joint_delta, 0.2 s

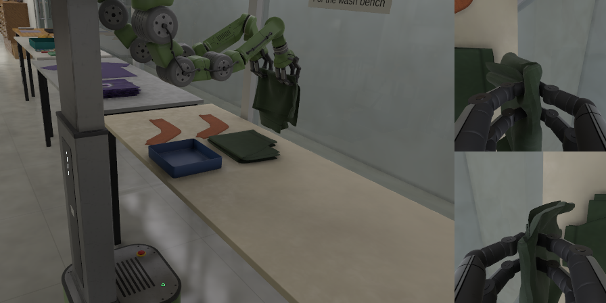R joints -5 28 51 43 140 114 -34, 733 -153 1120, 49 0 -87, -87 0 -49, 2, tips 19 -10 144, 18 8 143, -18 9 143, -18 -11 145. L joints -18 39 31 54 132 117 -24, 732 30 1119, 49 0 -87, 87 1 49, 1, tips 18 10 144, 18 -7 143, -18 -8 143, -18 9 144. Torso joints 769. Base. Camera -434 -1394 1459, 53 76 -38, 83 -55 6

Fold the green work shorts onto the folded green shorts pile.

R500516476496512469515498t500527483i500463473m500461473r500540471 L502520478487516469516499t500473482i500537473m500538472r500460470 B500500500
